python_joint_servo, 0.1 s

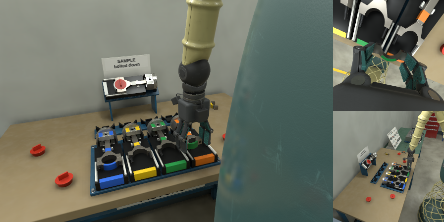R joints 147 -7 6 136 9 -11 7, 510 -155 97, 0 -1 -100, -11 -99 1, 75. Torso joints 679. Base. Camera 61 227 473, 77 -49 -41, -55 -83 -4
arm.servo_j([2.572, -0.116, 0.113, 2.368, 0.151, -0.195, 0.119])
arm.gripper.move(0.075)
torso.move(0.679)
base.move(0.000, 0.000, 0.000)

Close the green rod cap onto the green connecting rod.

arm.servo_j([2.559, -0.181, 0.178, 2.329, 0.253, -0.210, 0.233])
arm.gripper.move(0.066)
